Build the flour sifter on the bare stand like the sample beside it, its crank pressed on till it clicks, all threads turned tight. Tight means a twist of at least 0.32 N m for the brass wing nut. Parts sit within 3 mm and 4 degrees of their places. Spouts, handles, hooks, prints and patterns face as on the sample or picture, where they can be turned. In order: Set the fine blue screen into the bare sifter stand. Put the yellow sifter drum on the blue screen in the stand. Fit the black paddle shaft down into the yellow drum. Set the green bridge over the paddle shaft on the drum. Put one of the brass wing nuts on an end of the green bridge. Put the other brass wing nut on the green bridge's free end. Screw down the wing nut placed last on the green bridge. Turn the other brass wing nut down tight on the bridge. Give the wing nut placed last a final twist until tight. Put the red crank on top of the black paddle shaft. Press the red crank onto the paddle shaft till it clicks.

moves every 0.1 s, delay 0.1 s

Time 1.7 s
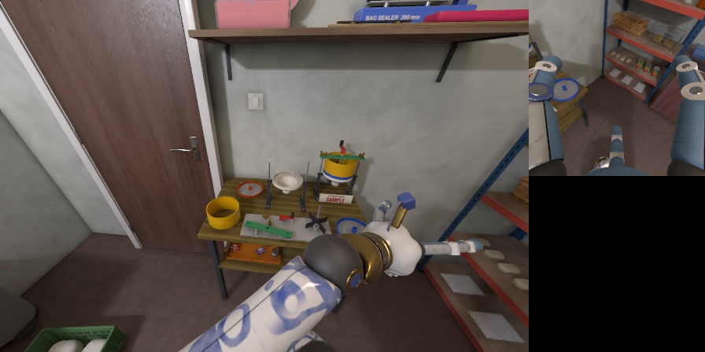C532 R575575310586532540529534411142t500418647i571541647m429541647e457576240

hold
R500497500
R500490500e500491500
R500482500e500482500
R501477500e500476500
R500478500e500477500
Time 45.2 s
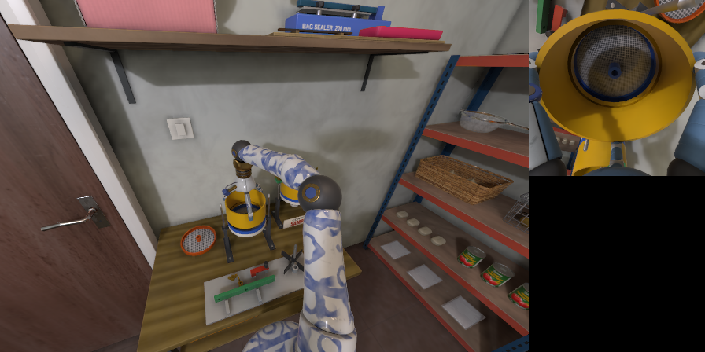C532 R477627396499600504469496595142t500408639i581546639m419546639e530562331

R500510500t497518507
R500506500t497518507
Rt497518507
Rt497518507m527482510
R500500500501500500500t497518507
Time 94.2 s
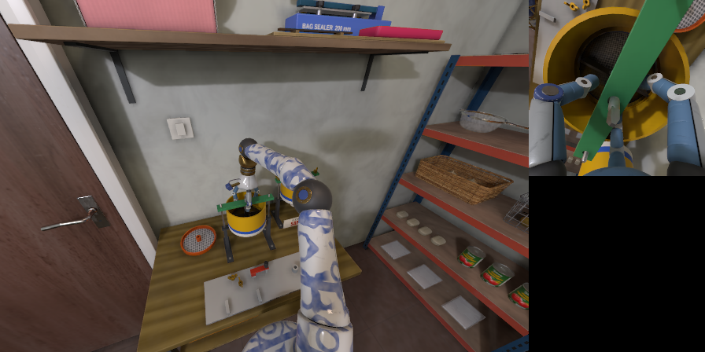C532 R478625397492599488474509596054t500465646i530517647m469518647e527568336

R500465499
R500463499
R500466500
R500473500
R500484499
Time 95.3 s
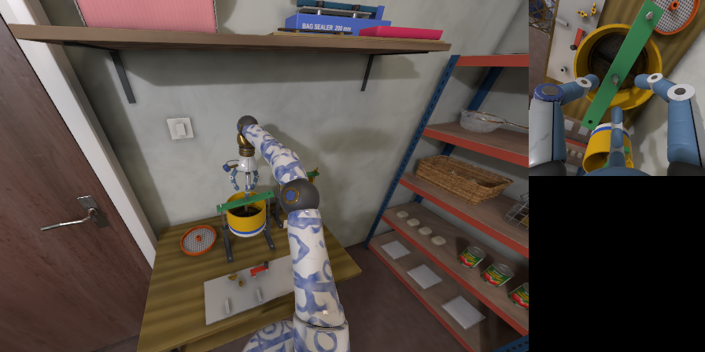C532 R478607397493599488474509596054t500465646i530518647m470518647e520567335

R496515501511496493500e512485488
R497520499509496495500m498501500
R498522499505497498500i501501500
R500521501
R500515500
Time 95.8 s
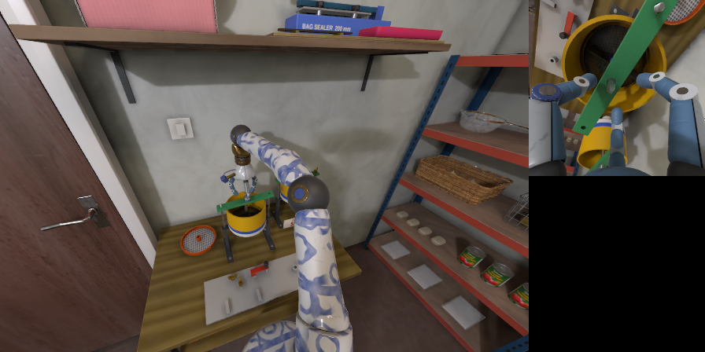C532 R477615397500600499469500595059t500462646i533519647m468519647e524563332

R499508501
R499502503
R499500504
R499500503
R499500503
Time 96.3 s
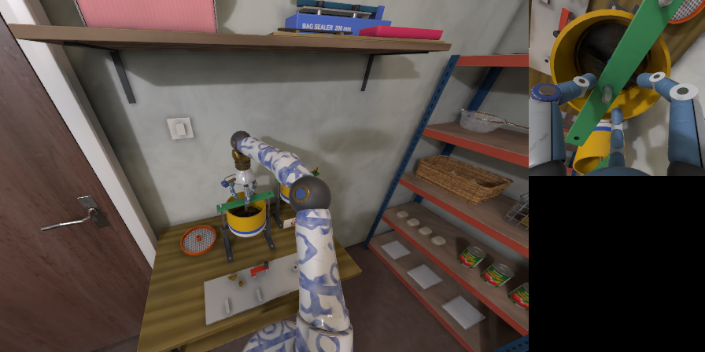C532 R477619398500600500469500595060t500462646i533519647m467519647e524564333

R499499503
R499499503
hold
R500501501
hold
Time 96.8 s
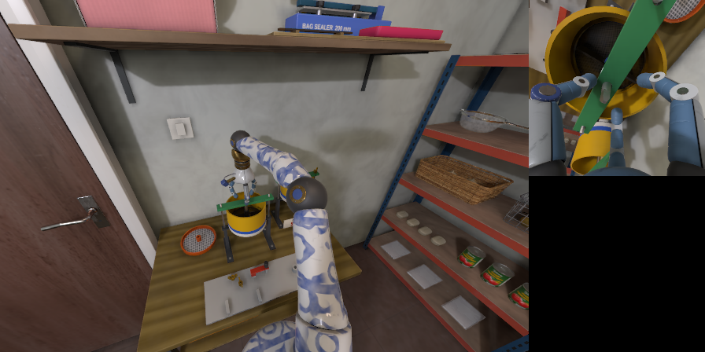C532 R476619400500600500469500595060t500462646i533519647m467519647e523565333

R501500498
R501499496
hold
R501499499
hold
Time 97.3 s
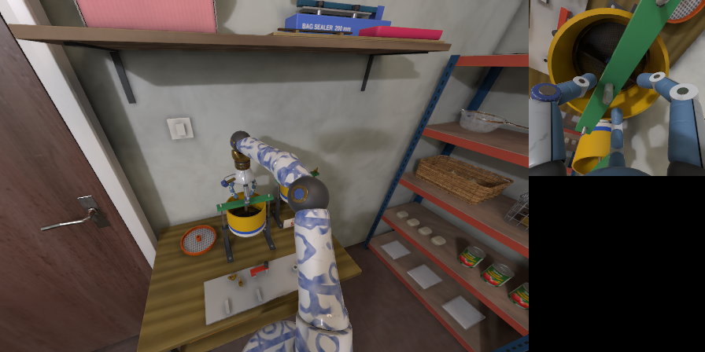C532 R476619399500600500469500595060t500462646i533519647m467519647e524564333

hold
R500487499
R500475499
R500470499
R500473499
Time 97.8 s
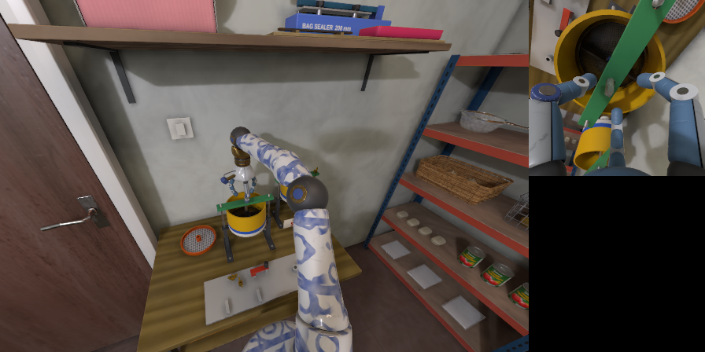C532 R477612399500600500469500595060t500462646i533519647m467519647e522563332

R500484500
hold
hold
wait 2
Rt500493502i506503502m494503502
Rt500479504i518510504m482510504
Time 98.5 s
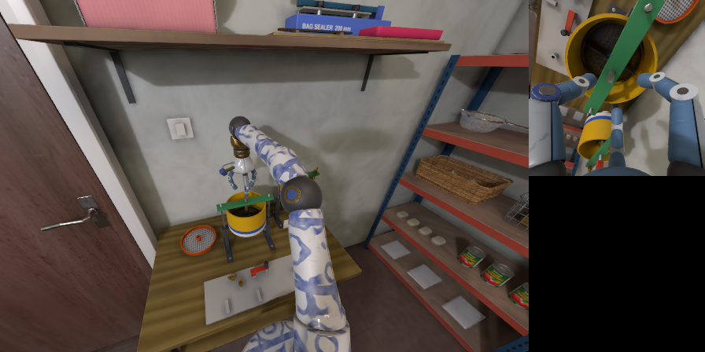C532 R477607399500600500469500595060t500462646i533519647m467519647e520564332

Rt500467503i530517502m470517502
Rt500464498i531518498m469518498
Rt500477496m479512496
Rt500489497
hold
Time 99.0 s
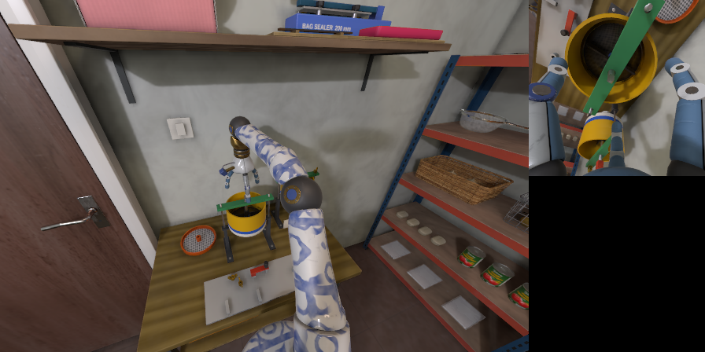C532 R477607399500600500469500595140t500421648i567539648m433539648e520564332

Rt500499499m498501499
R500499499500501500500t500506500i499499500m502499500
R500499493500502500500t500513500i493496500m507496500
R499499485500503500500t500512500i491495500m510494500
R499499477500505500500t500509499i492495499m509495499
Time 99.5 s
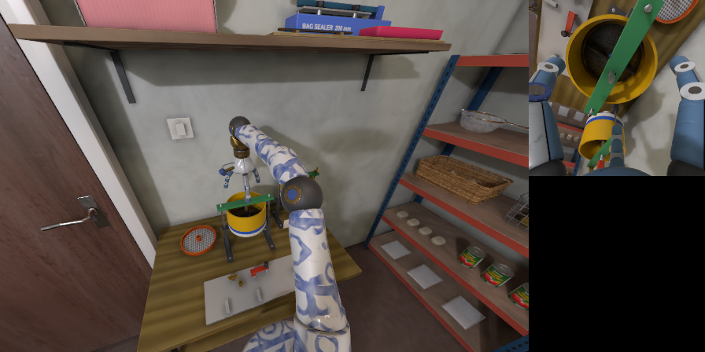C532 R477607397500600500471500596138t500425647i568539648m433539647e521563331

R499500472500507500500t500506499i492496499m509495499e517481481
R499503468500509500500t500504500i492495499m509495500
R499506465499511500500t500504500i491495500m510494500
R498509464499513500500t500506500i490494500m511494500
R498512465500514500500t500507500i490494500m510494500
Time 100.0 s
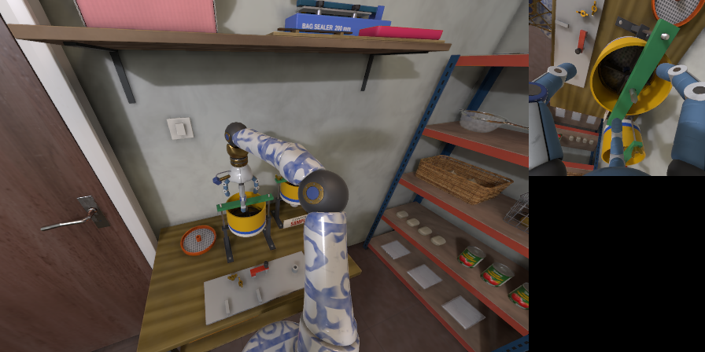C532 R476609380500600500487500599105t500437647i552530647m450529647e529550317

R499514467500514501500t500508500i490494500m510494500
R499517468499515501500t500508500i490494498m510494496
R499520471499516500500t500508500i490494494m510494492
R499523473499516500500t500508500i490494490m511494488
R498526474500517501500t500509499i489494488m510494490e498492482
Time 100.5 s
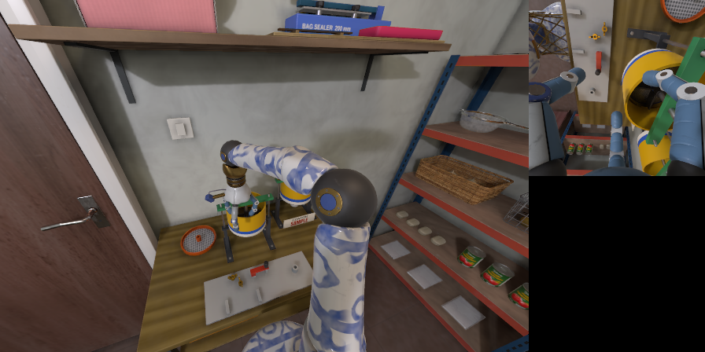C532 R476618364500600500515500599071t500450647i536520643m467519641e529542302

R499528476500517501500t500511493i490494492m510495494
R499530479499517500500t500512490i492496496m503498498
R499531482499517500500t500512488i497499499m503498499
R499532484500517500500t500511492i497499499m502499499
R500533486500517500500t500508496
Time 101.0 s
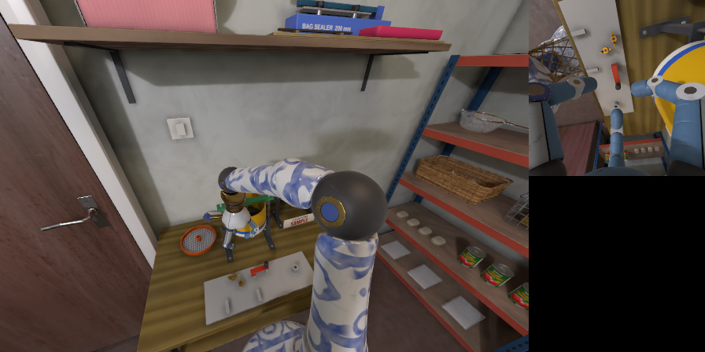C532 R475632353500600500542500591044t500466637i524514633m476514633e527540298

R499534487500516501500t500501502i496497498m504498498
R499535490500515501500t500502501i487492493m512493493
R500535491500515500500t500497500i500500501m500500501
R499535493500515500500t500502498e496508518
R499537494500514500500i506504503e496510520
